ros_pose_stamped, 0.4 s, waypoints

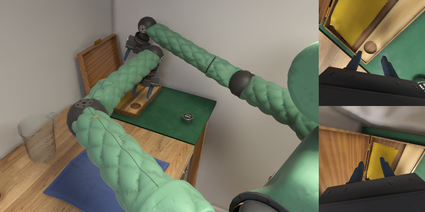R 1095 -302 1074, 38 16 -91, -57 -73 -37, 46. L 904 -225 997, 18 14 -97, -55 -80 -22, 57. Base. Camera 15 464 1719, 61 -55 -57, -64 -77 6
right_pose: {position: {x: 1.0951, y: -0.3023, z: 1.0738}, orientation: {x: -0.918, y: 0.334, z: -0.154, w: 0.144}}
right_gripper: {position: 0.0462}
left_pose: {position: {x: 0.9045, y: -0.2247, z: 0.9968}, orientation: {x: -0.948, y: 0.299, z: -0.063, w: 0.095}}
left_gripper: {position: 0.0569}
base: {forward: 0.0000, left: 0.0000, turn_left: 0.000}

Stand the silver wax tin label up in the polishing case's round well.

right_pose: {position: {x: 1.0833, y: -0.2997, z: 1.1396}, orientation: {x: -0.956, y: 0.192, z: -0.184, w: 0.126}}
right_gripper: {position: 0.0522}
left_pose: {position: {x: 0.7988, y: -0.2949, z: 0.9903}, orientation: {x: -0.991, y: 0.122, z: -0.028, w: 0.040}}
left_gripper: {position: 0.0659}
base: {forward: 0.0000, left: 0.0000, turn_left: -0.001}
